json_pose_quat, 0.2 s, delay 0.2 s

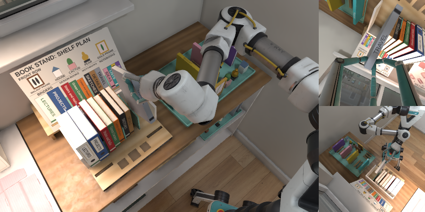R 596 -198 388, 66 -39 -65, 51 86 0, 13, tips 0 -20 198, 4 9 195, -3 9 195. Base. Camera 350 214 1007, 18 -49 -85, -94 -34 0
{"arm": {"position": [0.596, -0.198, 0.388], "rotation": [0.405, 0.238, 0.876, -0.110], "gripper": 0.013, "thumb": [0.000, -0.020, 0.198], "index": [0.004, 0.009, 0.195], "middle": [-0.003, 0.009, 0.195]}, "base": [0.000, 0.000, 0.000]}

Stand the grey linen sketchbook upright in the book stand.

{"arm": {"position": [0.596, -0.186, 0.380], "rotation": [0.418, 0.236, 0.870, -0.114], "gripper": 0.031, "thumb": [0.000, 0.015, 0.183], "index": [-0.022, -0.013, 0.178], "middle": [0.022, -0.013, 0.178]}}
